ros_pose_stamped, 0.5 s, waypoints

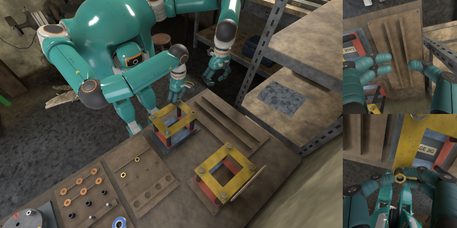R 403 66 135, 0 0 -100, 30 -95 0, 14, tips 0 -17 130, 12 13 130, -12 14 130. L 454 241 176, 1 -1 -100, 26 97 0, 27, tips 0 23 129, 12 -22 130, -12 -22 130. Base. Camera 794 -251 705, -49 34 -80, 62 79 -5
right_pose: {position: {x: 0.4026, y: 0.0663, z: 0.1349}, orientation: {x: 0.988, y: 0.152, z: 0.001, w: 0.001}}
right_gripper: {position: 0.0138}
right_thumb: {thumb_x: 0.0000, thumb_y: -0.0173, thumb_z: 0.1301}
right_index: {index_x: 0.0115, index_y: 0.0131, index_z: 0.1303}
right_middle: {middle_x: -0.0115, middle_y: 0.0141, middle_z: 0.1304}
left_pose: {position: {x: 0.4543, y: 0.2413, z: 0.1763}, orientation: {x: 0.130, y: 0.991, z: -0.002, w: 0.006}}
left_gripper: {position: 0.0273}
left_thumb: {thumb_x: 0.0000, thumb_y: 0.0225, thumb_z: 0.1294}
left_index: {index_x: 0.0115, index_y: -0.0218, index_z: 0.1304}
left_middle: {middle_x: -0.0115, middle_y: -0.0218, middle_z: 0.1304}
base: {forward: 0.0000, left: 0.0000, turn_left: 0.000}

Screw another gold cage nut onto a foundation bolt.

right_pose: {position: {x: 0.4030, y: 0.0661, z: 0.1369}, orientation: {x: 0.988, y: 0.152, z: 0.001, w: 0.000}}
right_gripper: {position: 0.0217}
right_thumb: {thumb_x: 0.0000, thumb_y: -0.0195, thumb_z: 0.1300}
right_index: {index_x: 0.0115, index_y: 0.0186, index_z: 0.1303}
right_middle: {middle_x: -0.0115, middle_y: 0.0186, middle_z: 0.1304}
left_pose: {position: {x: 0.4544, y: 0.2412, z: 0.1762}, orientation: {x: 0.131, y: 0.991, z: -0.002, w: 0.006}}
left_thumb: {thumb_x: 0.0000, thumb_y: 0.0227, thumb_z: 0.1302}
left_index: {index_x: 0.0115, index_y: -0.0220, index_z: 0.1304}
left_middle: {middle_x: -0.0115, middle_y: -0.0217, middle_z: 0.1308}
